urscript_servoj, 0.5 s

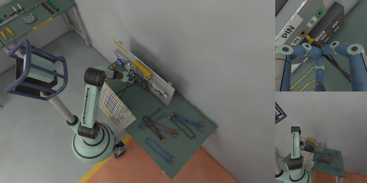R joints -31 33 114 -94 37 -74, 537 164 959, 64 -27 -72, -77 -24 -60, 2, tips 0 -9 130, 10 2 134, -8 1 134. Torso joints 304. Base. Camera 63 -427 2278, 28 32 -90, 72 -69 -2
servoj([-0.5362, 0.5678, 1.9982, -1.6464, 0.6389, -1.2833])
rq_move(251)
set_thumb([0.000, -0.009, 0.130])
set_index([0.010, 0.002, 0.134])
set_middle([-0.008, 0.001, 0.134])
set_torso([0.304])
set_base([0.000, 0.000, 0.0000])

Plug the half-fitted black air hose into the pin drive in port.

servoj([-0.5291, 0.5728, 1.9572, -1.5492, 0.6280, -1.4109])
rq_move(255)
set_thumb([0.000, -0.005, 0.128])
set_index([-0.004, -0.003, 0.123])
set_middle([0.006, -0.004, 0.123])
